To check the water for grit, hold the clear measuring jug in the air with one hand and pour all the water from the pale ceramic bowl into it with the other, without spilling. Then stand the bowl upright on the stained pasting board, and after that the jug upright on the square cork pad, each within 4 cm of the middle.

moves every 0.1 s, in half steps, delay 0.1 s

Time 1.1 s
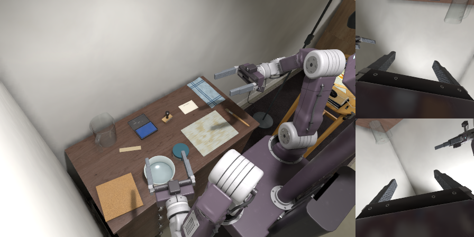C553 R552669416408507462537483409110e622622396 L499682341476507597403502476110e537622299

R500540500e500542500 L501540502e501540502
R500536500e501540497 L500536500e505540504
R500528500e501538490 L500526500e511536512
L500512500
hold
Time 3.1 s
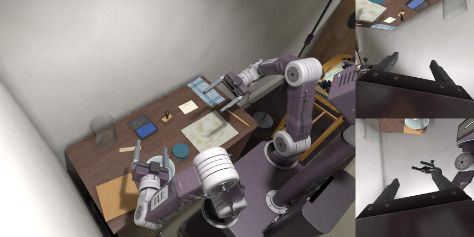C553 R544687409424521438565530430095e614636403 L484695363498525597410457509094e528633308

R482528485529478507500 L468514541486516528500
R482532485529480507494 L467514539486516528494
R484532484530480508500 L466514538487516530500
R484532484530478508494 L466514538487516530493
R481532483529478507500 L465516536485514529500
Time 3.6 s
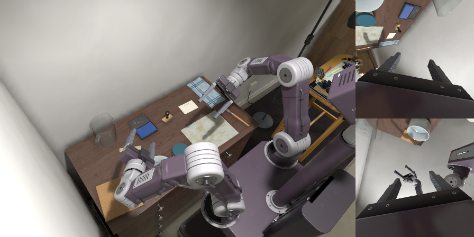C553 R539696404436533431574550455078e608638405 L475699373506537593427438529075e521635313

R481532483529480507494 L464516534485514529494
R481534483530480508500 L463516532487516530500
R481534483530480508495 L465516531487516530494
R481534483530478508500 L464516530486516528500
R481534483529478507494 L463516528485516529494
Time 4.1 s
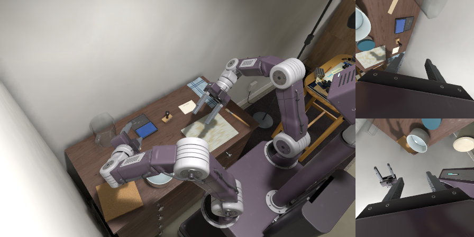C553 R533705400447548431575564486067e602639404 L465704382508551586451427548063e515639319

R479536484529480507500 L462518526485516531500
R479536484530480508496 L462518526487516530495
R478536482530478508500 L463518523486516528500
R478536482530478508495 L463518521486516528495
R478536482530480508500 L463516521487516530500
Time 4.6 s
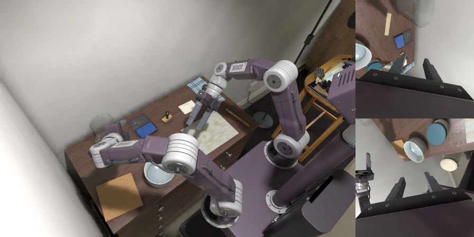C553 R527715395456563436570569520052e596640401 L454710389506564576480426564047e509644324

R479536484530480508497 L463518521487516530496
R478536482530480508500 L462518519486516528500
R477536483532480507500 L461518517485516529500
R475534484530480508500 L465518515485516529500
R476534486530478508497 L464518514487516530497
